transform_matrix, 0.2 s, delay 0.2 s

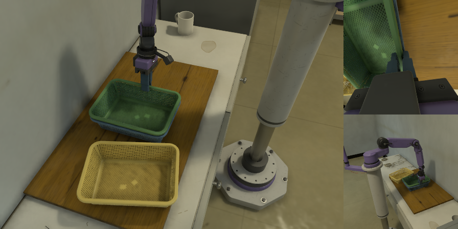R 418 -250 107, 16 16 -97, -70 -68 -22, 13. Camera 680 499 833, -29 -60 -75, -89 45 -1
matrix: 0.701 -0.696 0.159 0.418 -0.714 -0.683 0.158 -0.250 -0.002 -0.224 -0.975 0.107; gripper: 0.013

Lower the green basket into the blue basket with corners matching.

matrix: 0.700 -0.696 0.159 0.418 -0.714 -0.682 0.158 -0.250 -0.001 -0.224 -0.975 0.107; gripper: 0.033
